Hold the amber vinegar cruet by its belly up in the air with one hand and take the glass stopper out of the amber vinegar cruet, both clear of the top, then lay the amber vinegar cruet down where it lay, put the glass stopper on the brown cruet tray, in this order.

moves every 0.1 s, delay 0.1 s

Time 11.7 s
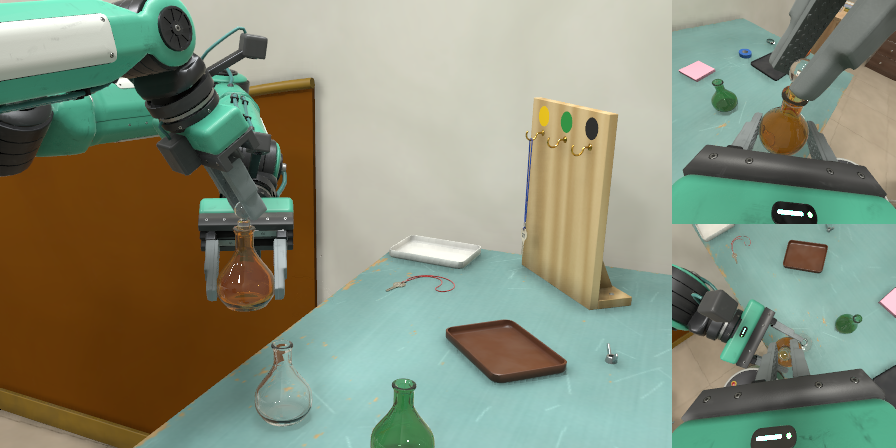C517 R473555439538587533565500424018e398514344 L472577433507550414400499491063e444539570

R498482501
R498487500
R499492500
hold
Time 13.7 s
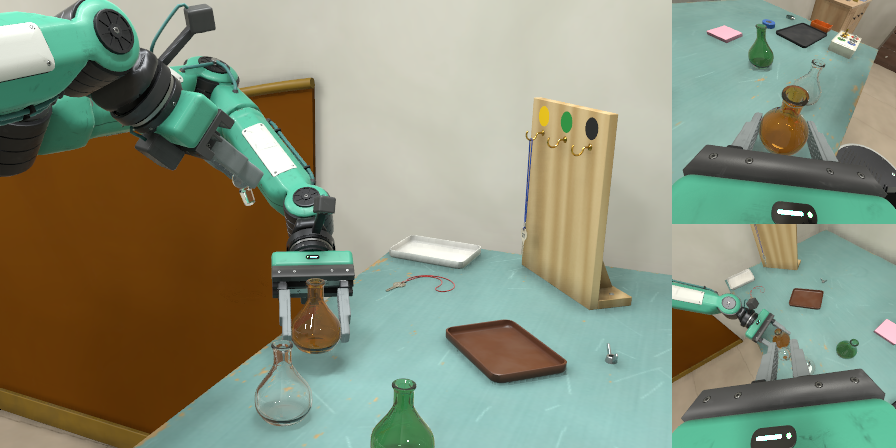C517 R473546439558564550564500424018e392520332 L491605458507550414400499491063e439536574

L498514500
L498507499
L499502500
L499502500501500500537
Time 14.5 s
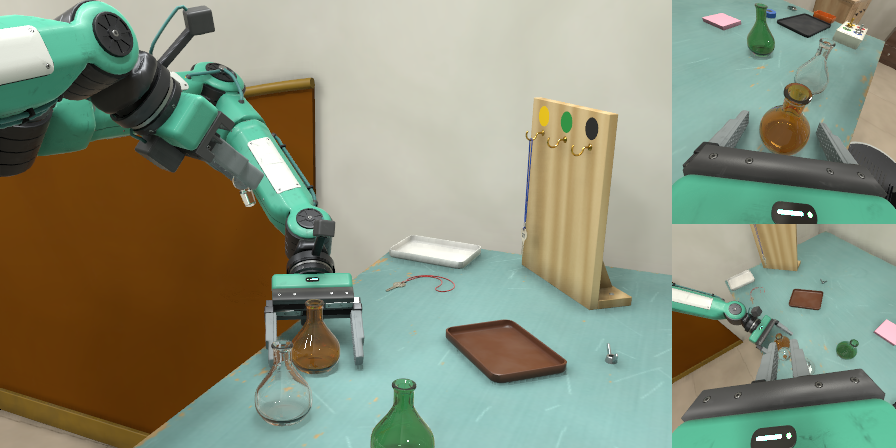C517 R473547439558564549564500424018e392520332 L491610458507550414400500491100e441538573

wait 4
L499498500
hold
L499498500
hold
hold
L498487507499503499500
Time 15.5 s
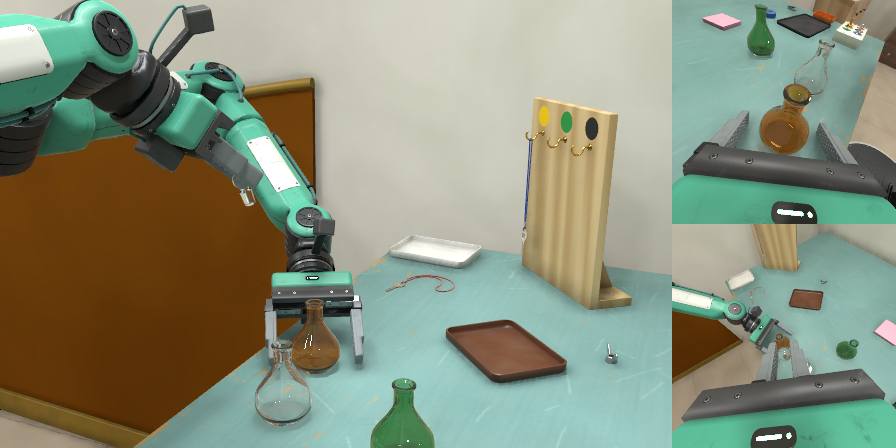C517 R473546439558564549564500424018e392520332 L491610458507550414400500491100e440538573

L497473513497506499500
L496460516496508498500
L495450515495510498500
L496445510495511498500
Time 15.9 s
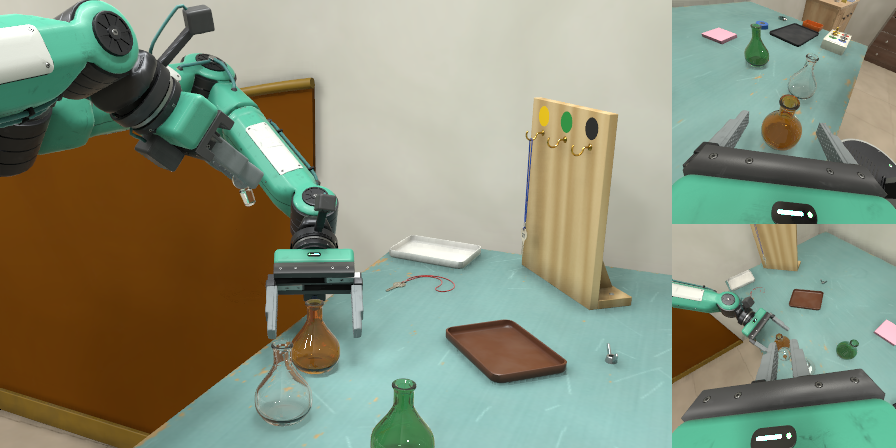C517 R473546439558564549564500424018e392520332 L490600463502547412400501499100e435533576

L497443505495512497500
L496442500495512497500
L495444497495512498460
L491448491494512498460
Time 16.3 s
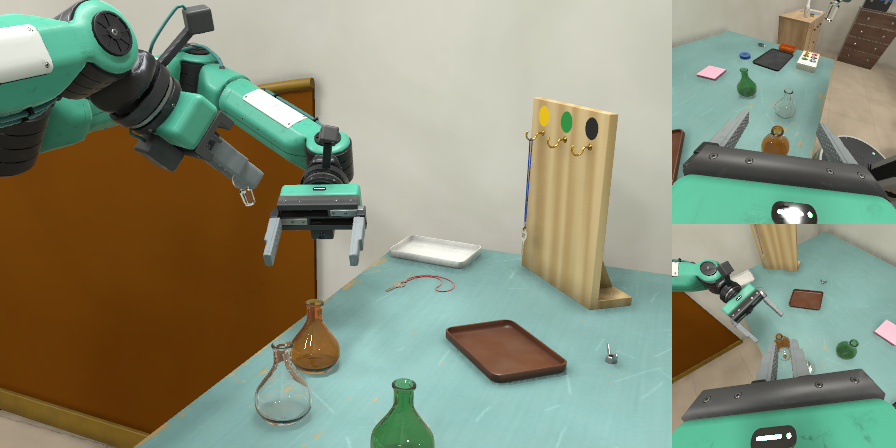C517 R473546439558564549564500424018e392520332 L489575466488541410401506516100e431529579

L487454482494511498462
L482462472495511498500
L478467464495511497500
L480476466495509498500
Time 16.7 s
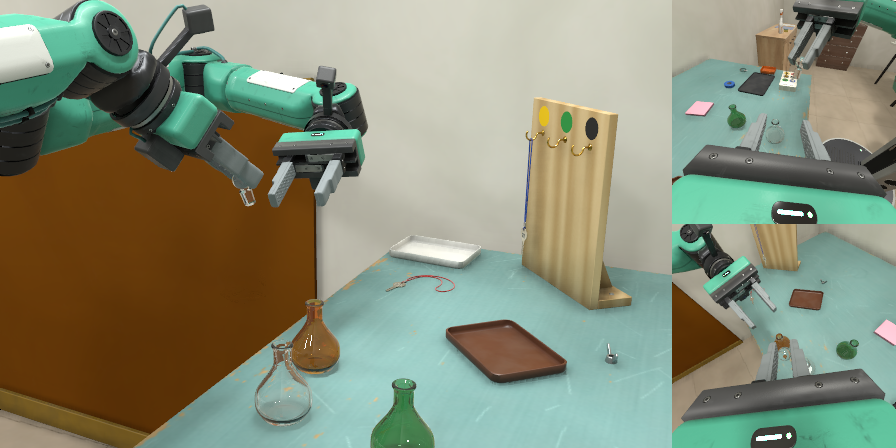C517 R473546439558564549564500424018e392520332 L484555459473535410406511532050e435532576

L484482473496507499500
L490490486498504499500
L495496496
hold
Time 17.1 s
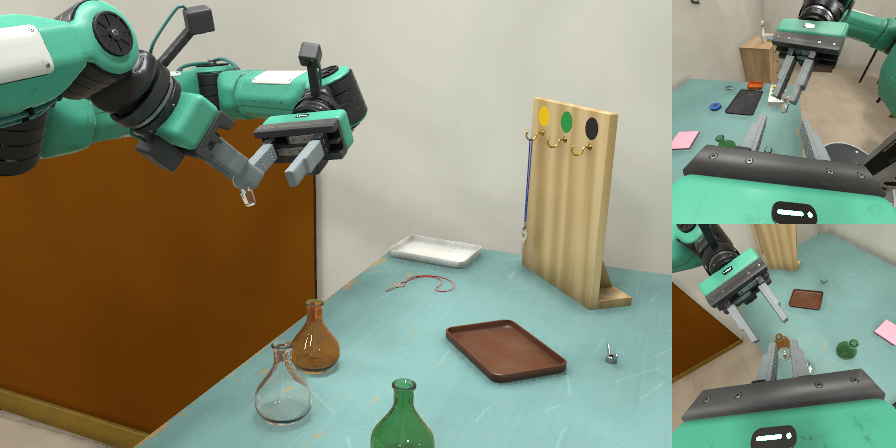C517 R473546439558564549564500424018e393520332 L477548447464531412410515542050e443537571

hold
L497501495
L494503489
L492504484
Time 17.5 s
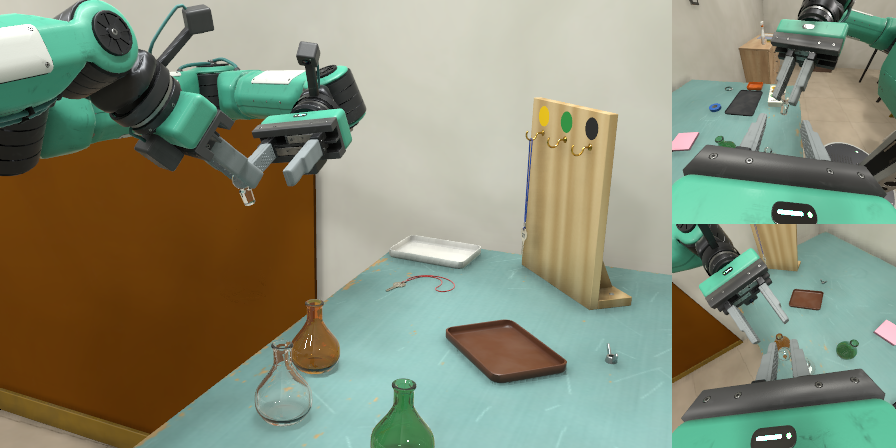C517 R473546439558564549564500424018e392520332 L477548447464531412410515542050e443537571

L490504481
L491504482
L493503486
L494502491
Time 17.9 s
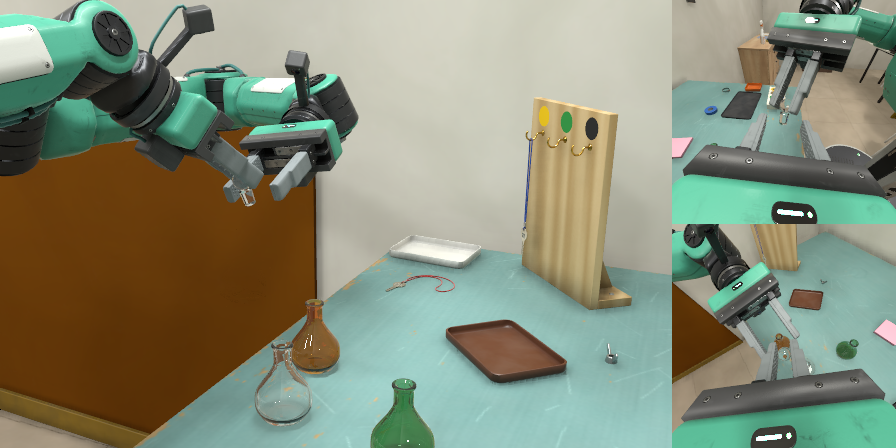C517 R473546439558564549564500424018e392520332 L474550439464531412410515542050e447540568

L496501494
L497500497
hold
L498499500500500500460
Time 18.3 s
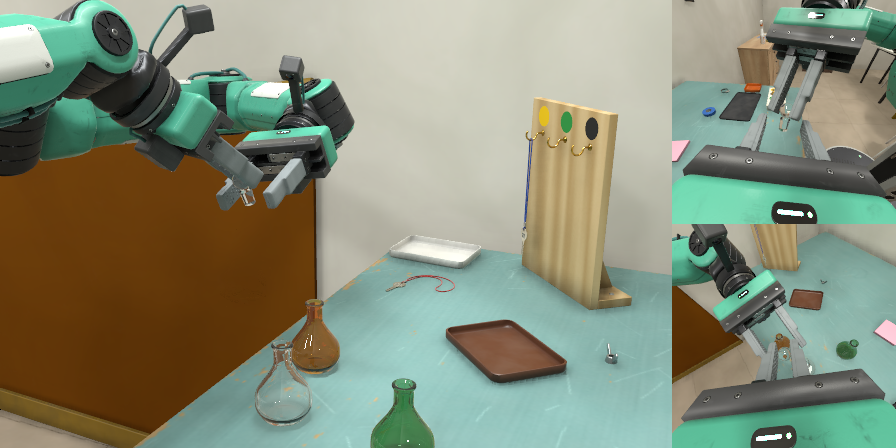C517 R473546439558564549564500424018e393520332 L472551436464531412410515542050e448541567

L498499499500500500460
L499499499500500500460
L499499500500500500471
hold
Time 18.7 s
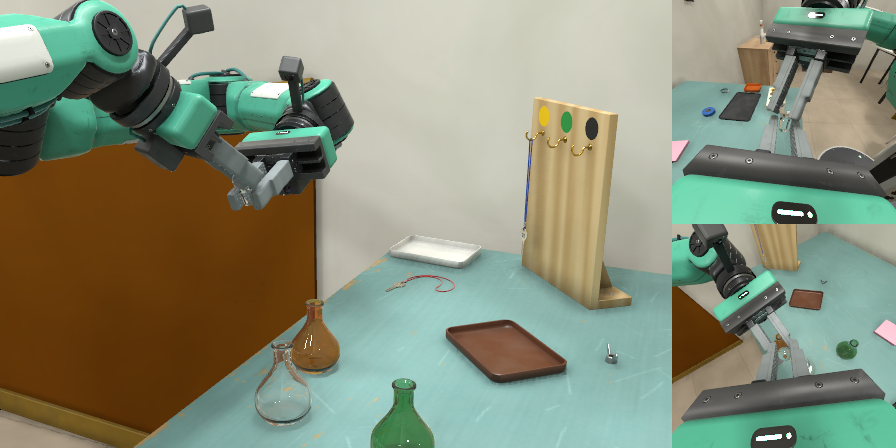C517 R473546439558564549565500424018e392520332 L472551436464531412410515542013e449541566

hold
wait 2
R499499499500500499527
hold
hold
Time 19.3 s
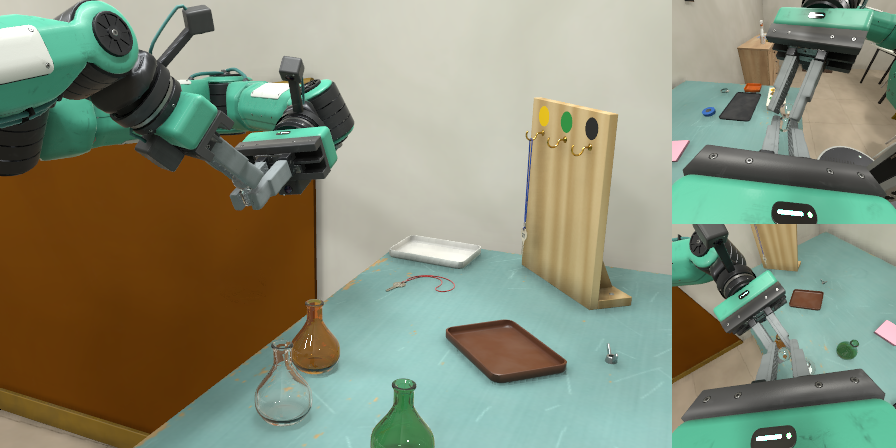C517 R473546439559564550565500424019e393520332 L472551436464531412410515541013e449541567

hold
hold
hold
R496496499 L501497505502500499500
R492490495 L507495515506500498500
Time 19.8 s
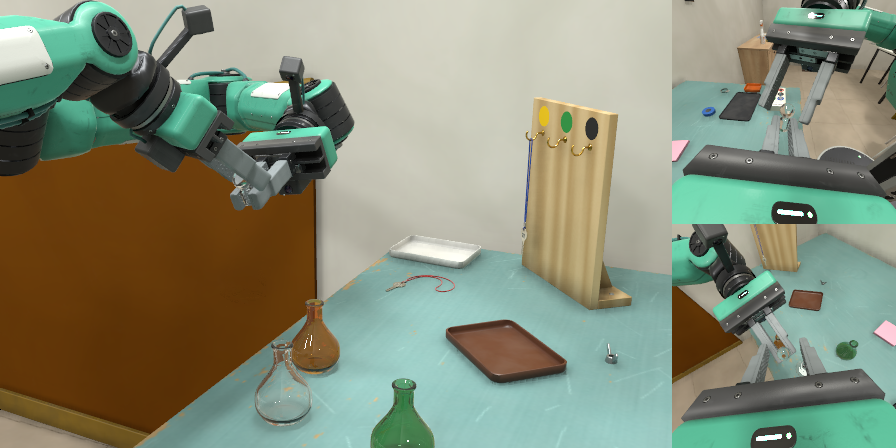C517 R473546439559564550565500424045e392520332 L472551436464531412410515542013e448541567

R486482490 L517497523510499496500
R481474486 L529503526514499495500
R482474486 L539510523517499494500
R486480489e494495495 L547516518518499494500e520505482
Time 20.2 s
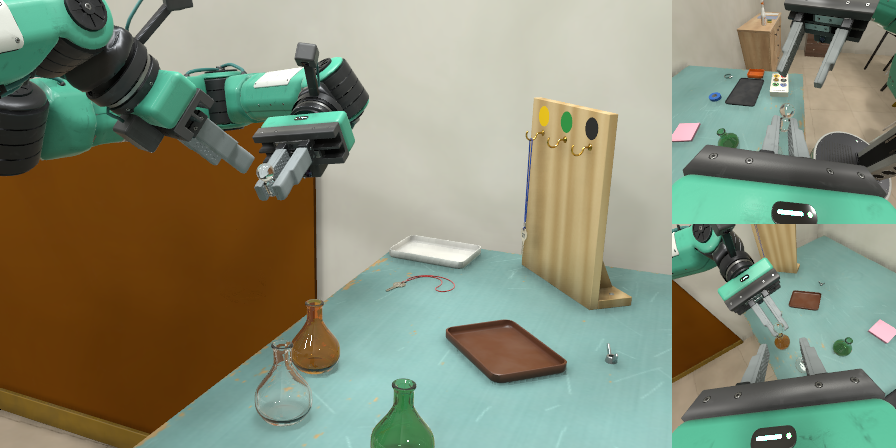C517 R468539435559564549564500423045e388516328 L480551445467545417411513543013e447539568

R491488493e494493496 L551520515518499494500
L551519515517499493500
L551520516518498493500
L551519515518498493500
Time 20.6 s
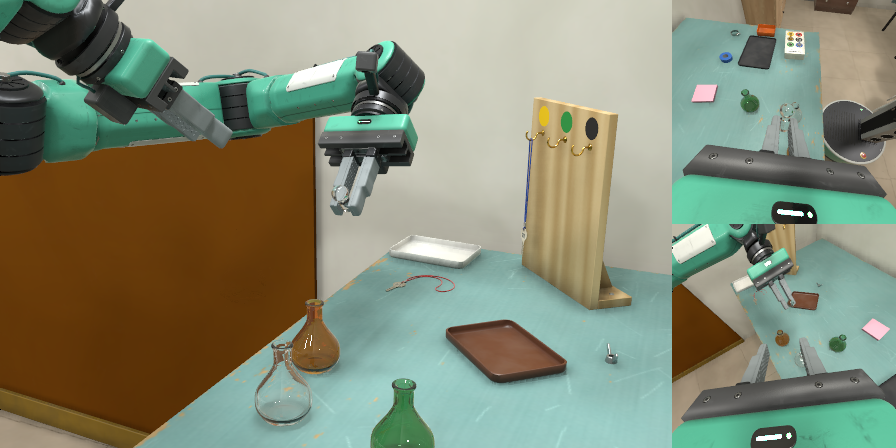C517 R464534432559564549564500424045e385513325 L505560454474570433411509544013e459543556

L551519515518499493500
L550519515518499493500
L549520515518498493500
L545523515518498493500
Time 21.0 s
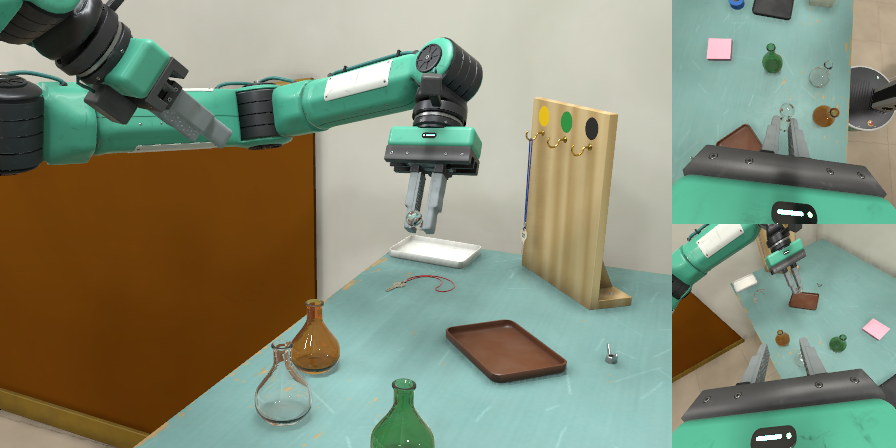C517 R464534432559564549564500424045e385513325 L525568461481585451411506545013e467544546

L540529514518499493500e517498469
L534535513518499493500e514500472
L529541512518499493500e511504475
L523547511518499493500e509507478
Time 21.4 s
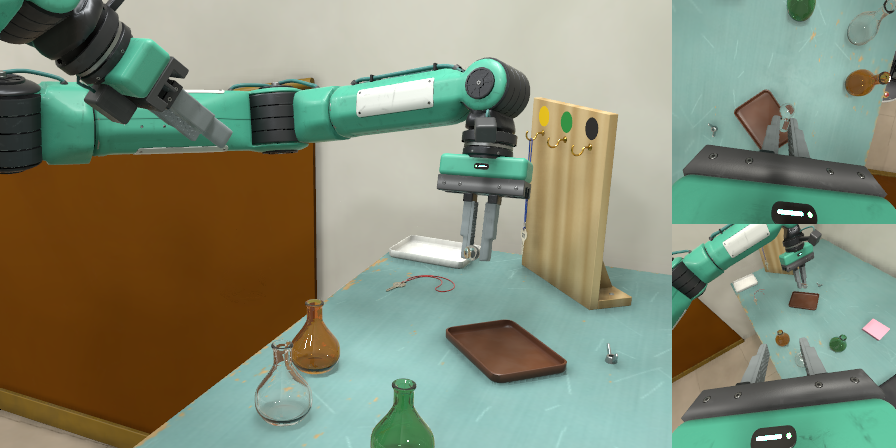C517 R464534432559564549564500424045e385513325 L544580467490596474410502543013e473543534

L517543509516499493500
R498498500 L513535508513500494500
L507523504508500496500
L502509501
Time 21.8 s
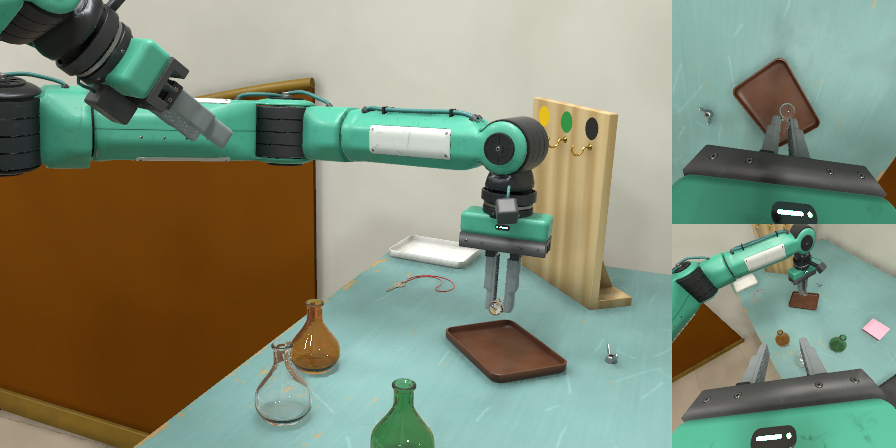C517 R464534432559564549565500424045e385513325 L552599472498600497409500542013e476547526

hold
hold
hold
hold
L499506500
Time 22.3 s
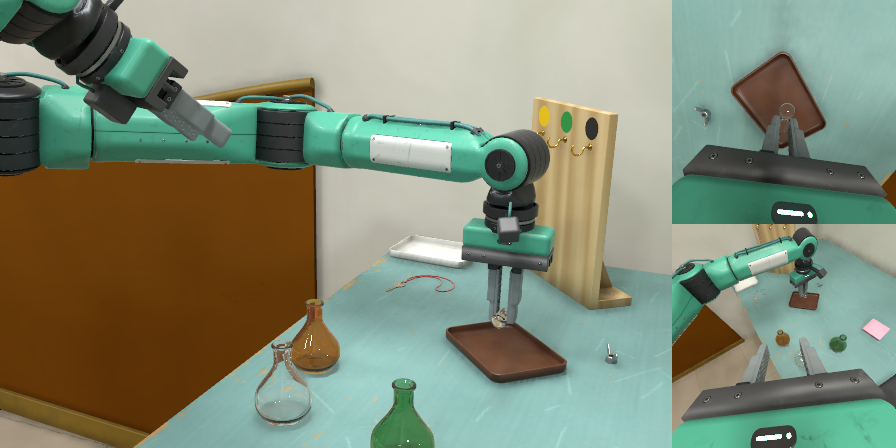C517 R464534432559564550565500424045e385513325 L553602472500600500409500542013e477547525

L498514500
L498518500
L499517500
L499512500
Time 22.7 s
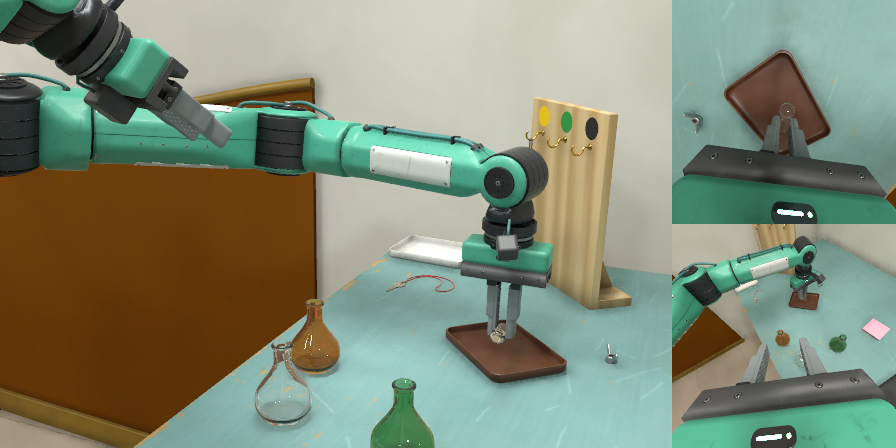C517 R464534432559564549565500424045e385513325 L553609472500600500409500542013e476550525

L498506500
L498502500
hold
hold
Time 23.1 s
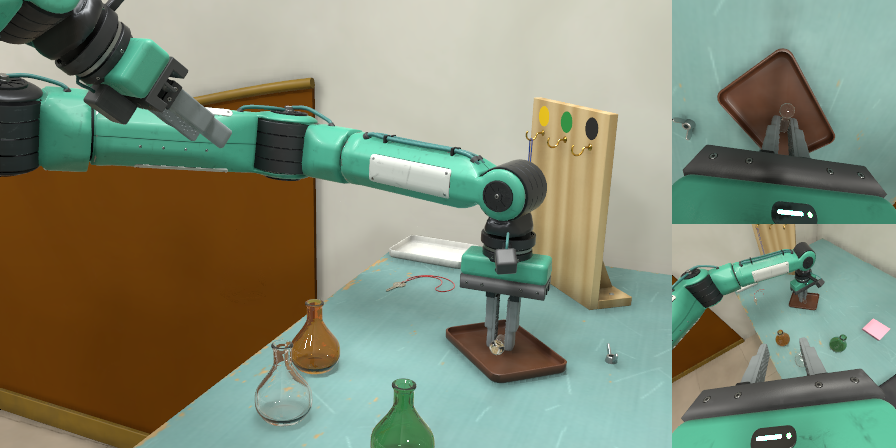C517 R464534432559564550565500424045e385513325 L553612472500600500409500542013e476551525

hold
L499498500500500500519
hold
hold
hold
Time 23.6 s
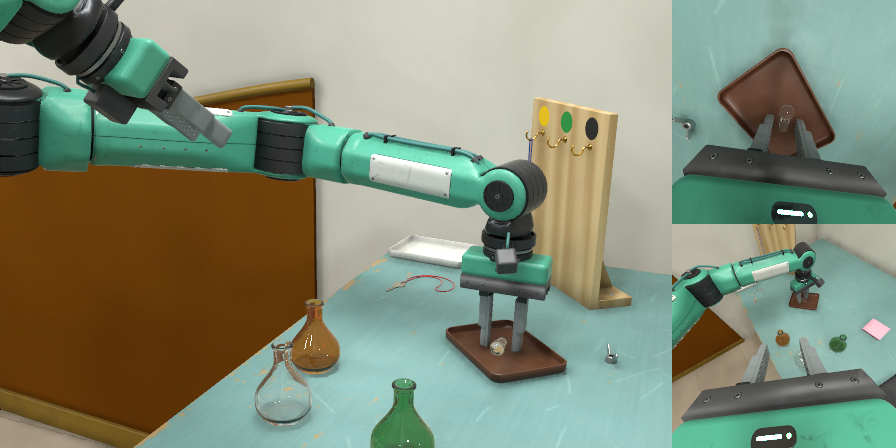C517 R464534432559564550565500424045e385513325 L553612472500600500409500542032e476551525

L498494499
L498487499
L499475500
L499463500
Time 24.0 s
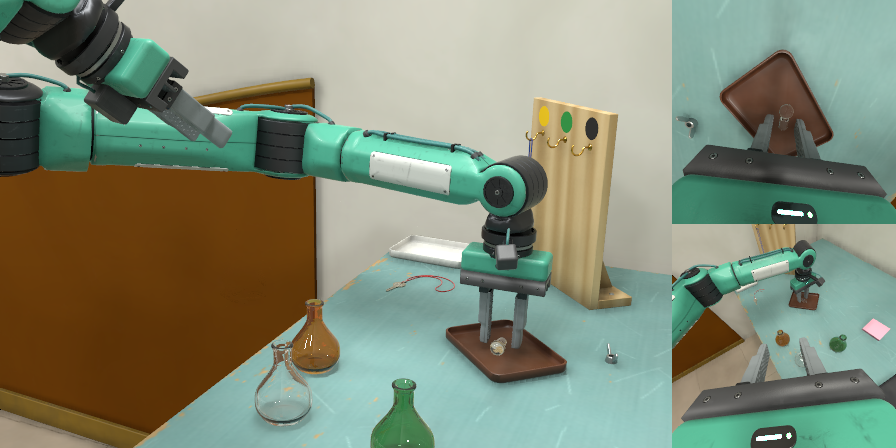C517 R464534432559564550565500424045e385513325 L553609472500600500409500542032e476551525

L499453500e503483496
L499447499e504479494
L499451499
L498461500
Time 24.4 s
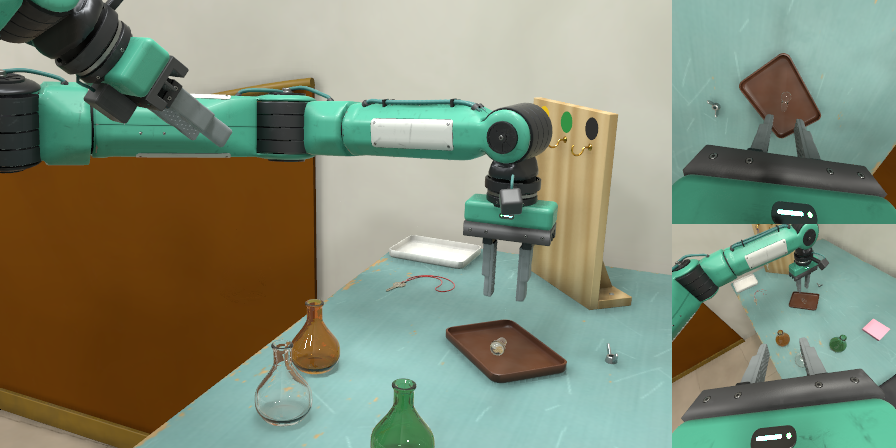C517 R464533432559564550565500424045e385513325 L553590472500600500409500542032e477543525

L499474500
L499488500
hold
hold
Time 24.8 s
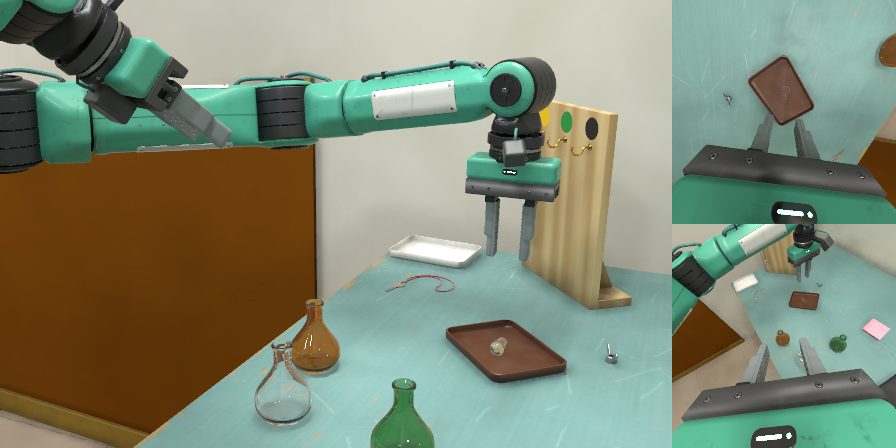C517 R464534432559564550565500424045e385513325 L553579472500600500409500542032e477539524

hold
hold
hold
hold
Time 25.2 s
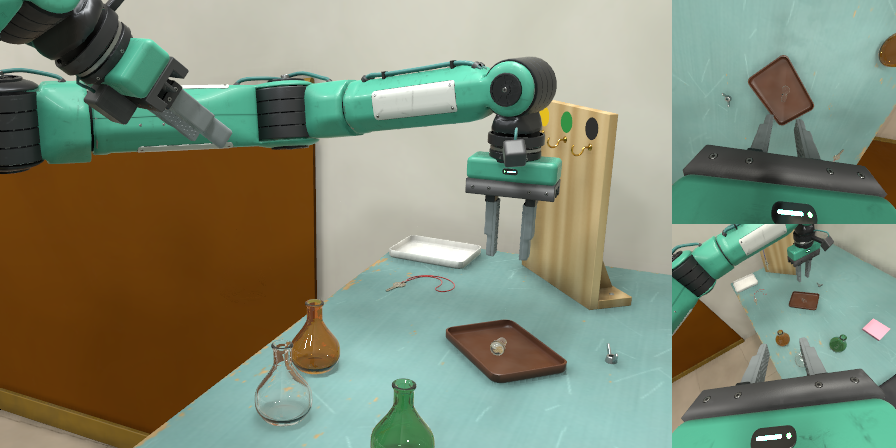C517 R464534432559564550565500424045e385513325 L553579472500600500409500542032e477539524

hold
hold
hold
hold
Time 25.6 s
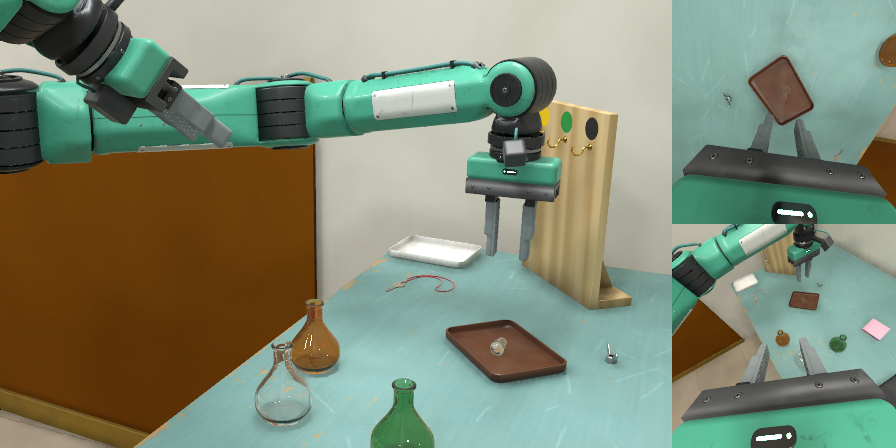C517 R464534432559564550565500424045e385513325 L553579472500600500409500542032e477539524

done
